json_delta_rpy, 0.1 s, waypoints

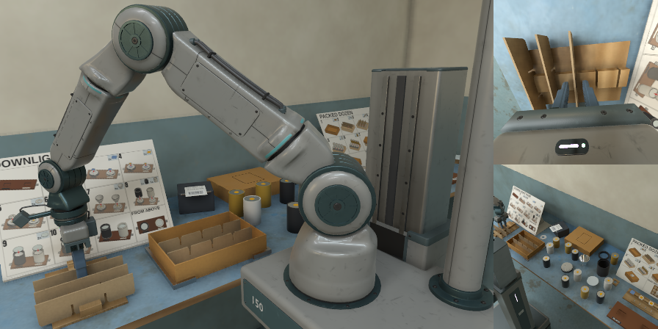R 411 -407 48, 0 1 -100, -1 -100 -1, 26. Base. Camera 468 363 469, -53 -80 -27, -83 56 -3

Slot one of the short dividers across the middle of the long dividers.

{"arm": {"position": {"x": -0.1, "y": 0.4, "z": 0.8}, "rotation": {"roll": -0.4, "pitch": -0.4, "yaw": -0.6}, "grip": 0.00}}
